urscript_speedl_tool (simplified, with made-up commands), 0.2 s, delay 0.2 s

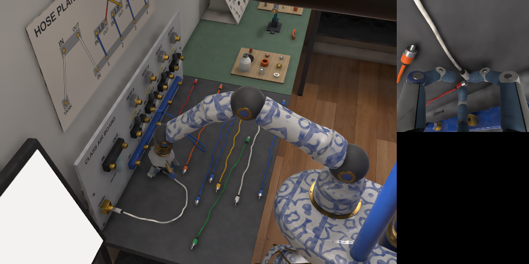R -160 1210 969, -16 96 24, -99 -17 1, 27, tips 0 -22 132, 18 11 132, -19 11 132. Base. Camera 2029, -1 72 69, 100 1 0

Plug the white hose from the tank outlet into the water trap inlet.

speedl(in_tool([0.006, 0.004, 0.022, 0.00, 0.00, 0.00]), a=5)
rq_move(207)
set_thumb([0.000, 0.000, 0.000])
set_index([0.000, 0.000, 0.000])
set_middle([0.000, 0.000, 0.000])
set_base([0.000, 0.000, 0.00])
